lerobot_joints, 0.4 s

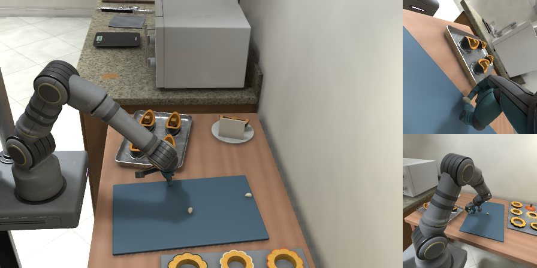R joints 32 22 17 111 41 54 -134, 451 -3 881, 20 -1 -98, 4 100 0, 3, tips 14 27 90, 15 48 92, 5 36 58. Torso joints 502. Base. Camera 412 -975 1746, 10 81 -58, 99 -9 5
{"j1.pos": 31.9, "j2.pos": 22.5, "j3.pos": 17.1, "j4.pos": 111.2, "j5.pos": 40.8, "j6.pos": 54.4, "j7.pos": -134.3, "grip.pos": 4, "thumb_x.pos": 14.4, "thumb_y.pos": 26.6, "thumb_z.pos": 90.5, "index_x.pos": 15.3, "index_y.pos": 47.6, "index_z.pos": 92.2, "middle_x.pos": 5.0, "middle_y.pos": 36.5, "middle_z.pos": 57.9, "t1.pos": 501.9, "forward.pos": 0.0, "left.pos": 0.0, "turn_left.pos": 0.0}

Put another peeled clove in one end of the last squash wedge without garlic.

{"j1.pos": 25.0, "j2.pos": 13.0, "j3.pos": 19.9, "j4.pos": 114.0, "j5.pos": 43.0, "j6.pos": 49.5, "j7.pos": -115.2, "grip.pos": 0, "thumb_x.pos": 14.6, "thumb_y.pos": 29.1, "thumb_z.pos": 89.6, "index_x.pos": 15.6, "index_y.pos": 46.0, "index_z.pos": 90.9, "middle_x.pos": 4.9, "middle_y.pos": 36.5, "middle_z.pos": 57.8, "t1.pos": 501.9, "forward.pos": -0.1, "left.pos": -0.1, "turn_left.pos": 0.0}
